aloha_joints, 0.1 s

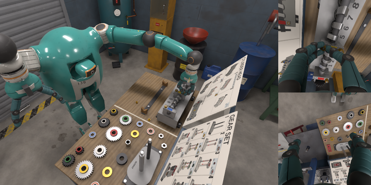R joints 125 85 -84 96 -62 107 131, 418 -319 1205, 0 1 -100, 0 100 1, 126, tips 0 -75 146, 12 74 147, -12 74 147. L joints 96 47 -79 34 -82 91 -150, 637 345 975, -1 -1 -100, -92 -39 1, 2, tips 0 10 146, 12 -8 147, -12 -9 146. Torso joints 472. Base. Camera 901 -341 1629, -49 53 -70, 73 69 1
[1.684, 0.827, -1.370, 0.598, -1.437, 1.581, -2.621, 0.01, 0.000, 0.010, 0.146, 0.012, -0.008, 0.147, -0.012, -0.009, 0.146, 2.187, 1.485, -1.462, 1.671, -1.083, 1.869, 2.279, 1.00, 0.000, -0.075, 0.146, 0.012, 0.074, 0.147, -0.012, 0.074, 0.147, 0.472, 0.000, 0.000, 0.000]

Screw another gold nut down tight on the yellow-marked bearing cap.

[1.691, 0.811, -1.378, 0.561, -1.430, 1.585, -2.134, 0.05, 0.000, 0.013, 0.146, 0.012, -0.011, 0.147, -0.012, -0.012, 0.146, 2.187, 1.485, -1.462, 1.672, -1.083, 1.869, 2.280, 1.00, 0.000, -0.075, 0.146, 0.012, 0.074, 0.147, -0.012, 0.074, 0.147, 0.471, 0.000, 0.000, 0.000]
